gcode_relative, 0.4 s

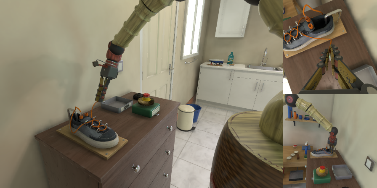R 711 -312 144, 26 29 -92, 74 -67 -1, 4. Base. Camera 354 389 440, 18 -92 -33, -98 -20 1

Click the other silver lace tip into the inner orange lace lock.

G91 G1 X-7.5 Y25.0 Z29.0 A14.4 B-13.9 C-21.9 S0.0
